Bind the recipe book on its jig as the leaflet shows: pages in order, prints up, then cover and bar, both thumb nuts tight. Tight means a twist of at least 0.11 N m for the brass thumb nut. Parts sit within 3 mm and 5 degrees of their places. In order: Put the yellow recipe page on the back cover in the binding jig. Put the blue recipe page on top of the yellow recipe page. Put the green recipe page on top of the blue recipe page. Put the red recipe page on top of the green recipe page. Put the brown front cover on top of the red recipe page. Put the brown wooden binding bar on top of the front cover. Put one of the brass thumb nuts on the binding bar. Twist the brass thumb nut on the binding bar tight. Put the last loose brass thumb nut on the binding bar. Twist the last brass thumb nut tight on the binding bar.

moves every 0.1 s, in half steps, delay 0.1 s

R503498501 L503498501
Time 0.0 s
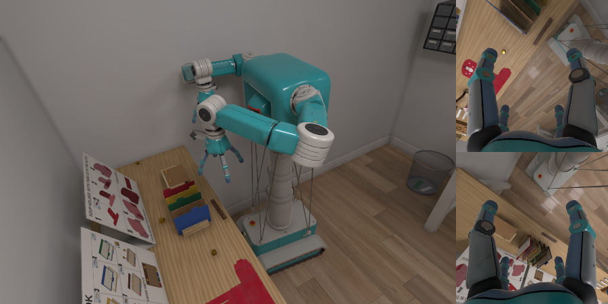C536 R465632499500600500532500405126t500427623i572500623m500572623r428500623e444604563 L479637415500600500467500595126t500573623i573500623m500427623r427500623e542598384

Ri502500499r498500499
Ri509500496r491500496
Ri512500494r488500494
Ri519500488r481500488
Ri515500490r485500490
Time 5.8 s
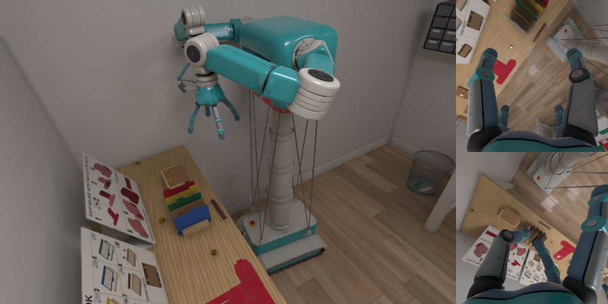C536 R465587498500600499532500405012t500487624i596500608m500512623r404500608e445561562 L479596415500600500467500594126t500573623i573500623m500427623r427500623e541564384

B500500523
L506496499 B500501529
B500502535
B500503540
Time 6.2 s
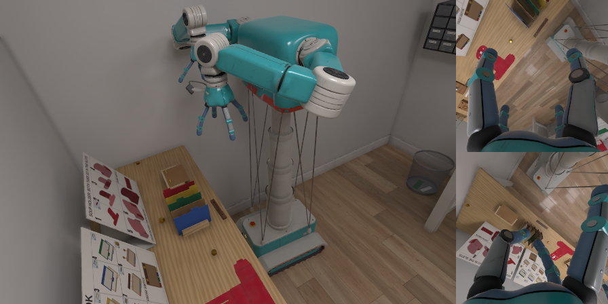C536 R468586493500600499539500408012t500487624i596500608m500512623r404500608e442561555 L488596411500600500459500591126t500573623i573500623m500427623r427500623e552564385

L502498499 B500504545
B500506551
R502496499 B500508556
B500509559
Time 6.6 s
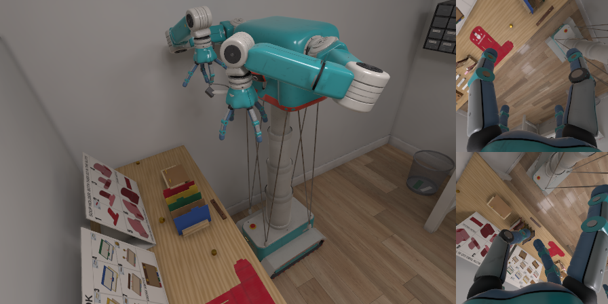C536 R473586483500600500553500415012t500487624i596500608m500512623r404500608e438561540 L506596404500600500446500584126t500573623i573500623m500427623r427500623e573564389

R503498501 B500512563
B500514568
R502498499 B501516571
B502518573
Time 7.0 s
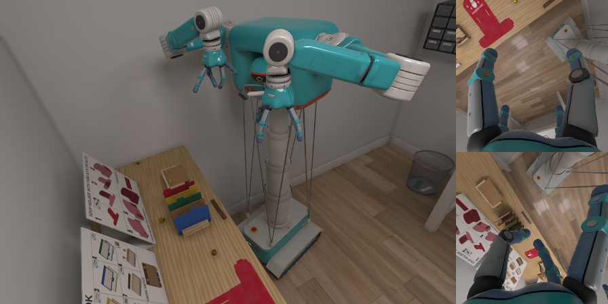C536 R483586470500600499569500428012t500487624i596500608m500512623r404500608e437561519 L531596400500600500430500571126t500573623i573500623m500427623r427500623e600564398

L502498499 B502521575
B502523577
B504526580
B505529582
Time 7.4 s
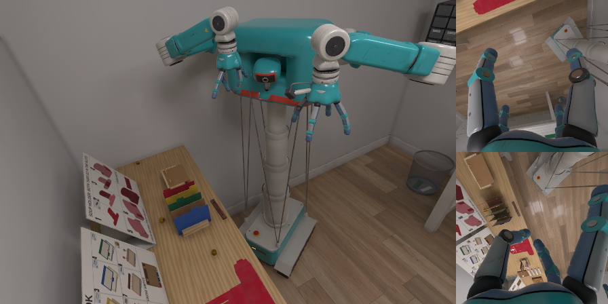C536 R498586458500600499585499447012t500487624i596500608m500512623r404500608e441561493 L561596402501600500415501552126t500573623i573500623m500427623r427500623e628564417

R504498498 B505531574
B505534567
B505536569
B504539565
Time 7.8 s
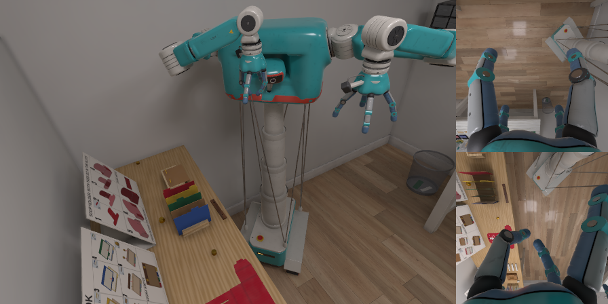C536 R516586447500600500596499471012t500487624i596500608m500512623r404500608e452561466 L592596410501600500404500527126t500573623i573500623m500427623r427500623e653564443

B504542562
B504545560
B503547557
B502549555
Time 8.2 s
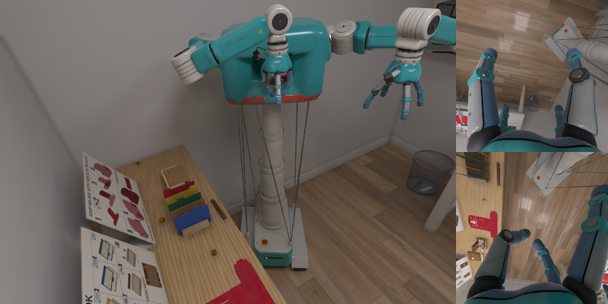C536 R534586441500600500600500495012t500487624i596500608m500512623r404500608e467561445 L616596423500600500400500504126t500573623i573500623m500427623r427500623e667564469

B502552551
B502554547
B501557542
B500559538
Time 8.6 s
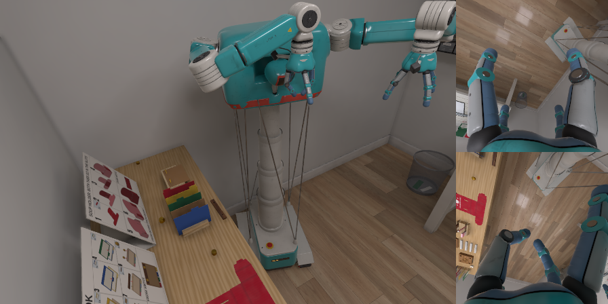C536 R550586439500600500599500515012t500487624i596500608m500512623r404500608e483561429 L635596438500600500401500484126t500573623i573500623m500427623r427500623e675564494

B500561533
B500563528
L502498499 B500565522
B499566517
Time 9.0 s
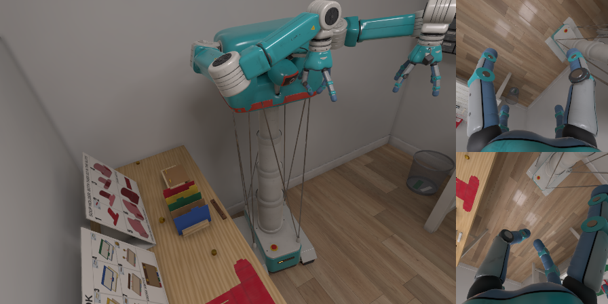C536 R562586439500600500596500530012t500487624i596500608m500512623r404500608e497561419 L645596450500600500405500469126t500573623i573500623m500427623r427500623e677564511

B498568511
L496496502 B497569504
B497571497
B496571497
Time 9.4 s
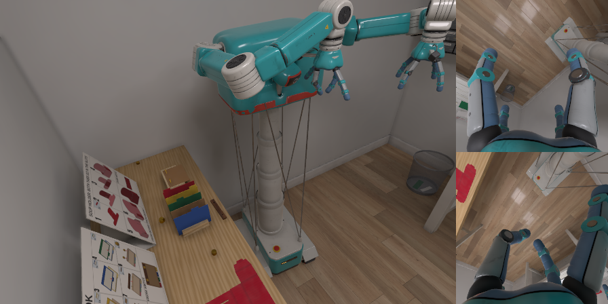C536 R566586439500600500594500535012t500487624i596500608m500512623r404500608e503561416 L649596455500600500407500464126t500573623i573500623m500427623r427500623e677564518

hold
B500571495
B511571501
B527571490
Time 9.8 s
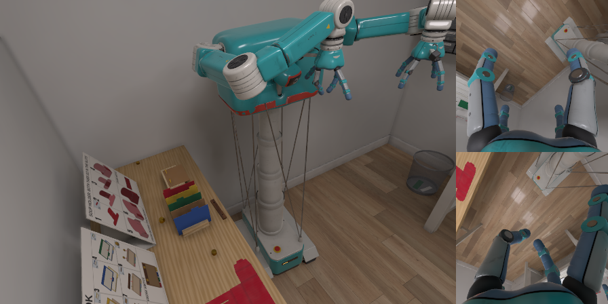C536 R568586438501600499593499537012t500487624i596500608m500512623r404500608e507561412 L651595457501600500408501461126t500573623i573500623m500427623r427500623e679563518

B539570482
L504504482 B547568479
B553567478
B556566477
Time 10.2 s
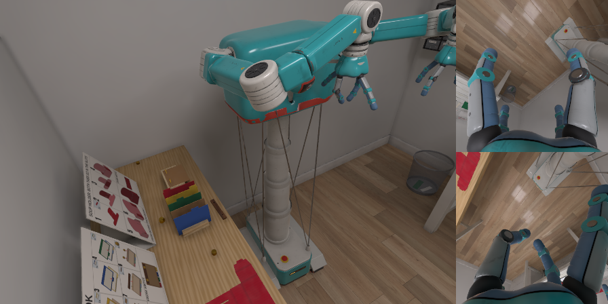C536 R579587416500600500592499538012t500487624i596500608m500512623r404500608e516561391 L661596435500600501408501461126t500573623i573500623m500427623r427500623e687564499

B555565476
R498498501 B550564476
B542563476
L496496505 B531563476
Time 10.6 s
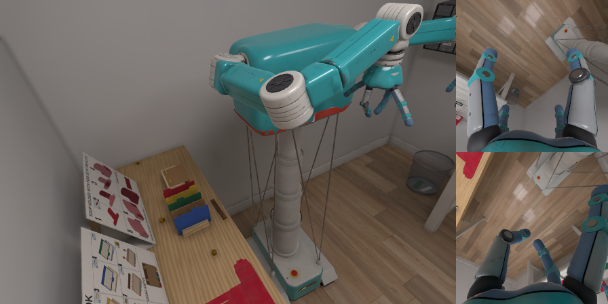C536 R588587395500600500592500538012t500487624i596500608m500512623r404500608e525561370 L670596413500600501408500461126t500573623i573500623m500427623r427500623e696564478

B518563475
B505563474
B498563468
B495561475
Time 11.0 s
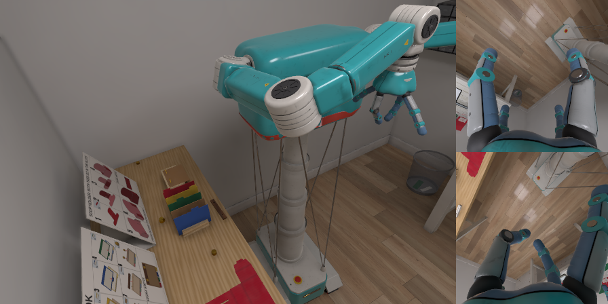C536 R583586390500600500595500530012t500487624i596500608m500512623r404500608e519561369 L667596401500600500405500469126t500573623i573500623m500427623r427500623e698564462

B493558495
B494558481
B494557464
B494556456
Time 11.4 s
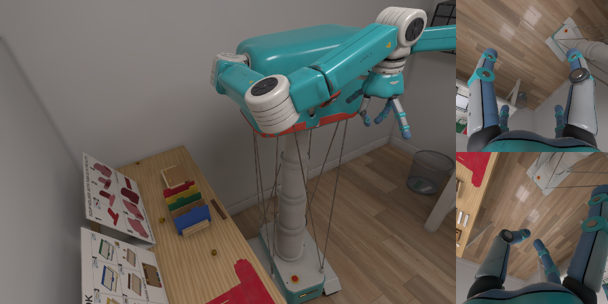C536 R577586389500600500598500522012t500487624i596500608m500512623r404500608e511561374 L662596393500600500403500477126t500573623i573500623m500427623r427500623e697564451

B493553456
R500498500 L499498498 B493551453
B493549448
B493546447
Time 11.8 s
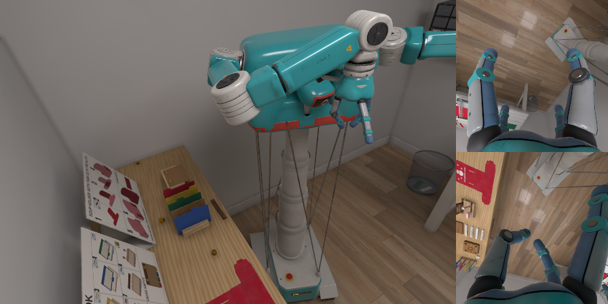C536 R561586388500600500600500502012t500487624i596500608m500512623r404500608e493561387 L645596376500600500400500497126t500573623i573500623m500427623r427500623e692564425

B493543445
R497498499 B493540441
B494537440
B495534441
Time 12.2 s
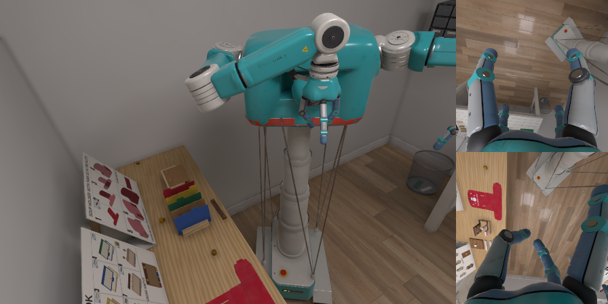C536 R544586392500600500598499480012t500487624i596500608m500512623r404500608e478561406 L623596362501600500402500519126t500573623i573500623m500427623r427500623e680564400

B496532435
R496498500 L496498500 B497530432
B497527434
B498525435
